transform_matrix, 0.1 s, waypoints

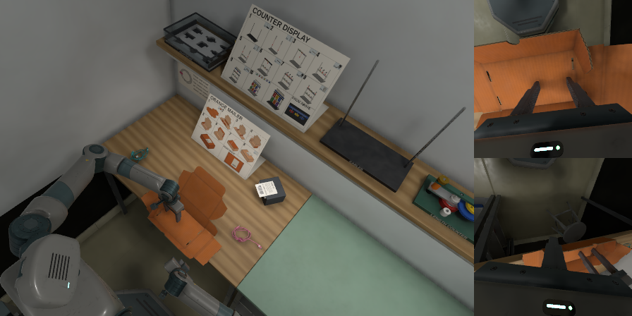R 396 -60 860, 39 37 -85, 3 91 41, 0. L 543 146 835, 0 0 -100, 4 100 0, 70. Base. Camera 145 -397 2308, 49 30 -82, 64 -76 11
right matrix: -0.922 0.029 0.387 0.396 0.183 0.912 0.368 -0.060 -0.342 0.410 -0.845 0.860; gripper: 0.000
left matrix: -0.999 0.036 0.002 0.543 0.036 0.999 0.000 0.146 -0.002 0.000 -1.000 0.835; gripper: 0.070
base: 0.000 0.000 0.000

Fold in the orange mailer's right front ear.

right matrix: -0.955 0.034 0.296 0.442 0.151 0.911 0.384 -0.065 -0.256 0.411 -0.875 0.850
left matrix: -0.999 0.037 0.004 0.543 0.037 0.999 -0.003 0.146 -0.004 -0.003 -1.000 0.826
base: 0.000 0.001 0.000
